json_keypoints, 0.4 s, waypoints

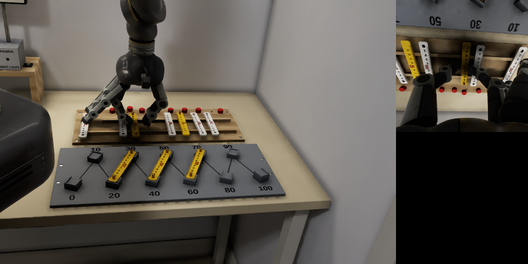R 592 89 33, -1 2 -100, -63 78 3, 21, tips 0 -23 176, 30 124 158, 0 21 178, -30 117 163. Camera -144 -406 520, 79 35 -50, 45 -89 10
{"arm": {"points": [593.8, 86.5, 153.3, 605.2, 73.2, 32.8, 579.3, 105.1, 33.8], "thumb": [0.0, -23.2, 175.9], "index": [30.3, 123.8, 157.7], "middle": [0.0, 21.2, 177.8], "ring": [-30.3, 117.4, 163.3]}}

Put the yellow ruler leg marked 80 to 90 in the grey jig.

{"arm": {"points": [589.7, 91.5, 146.7, 601.4, 78.0, 26.2, 575.2, 110.3, 27.2], "thumb": [0.0, -23.8, 176.4], "index": [30.3, 125.5, 157.0], "middle": [0.0, 21.2, 178.5], "ring": [-30.3, 120.9, 159.8]}}
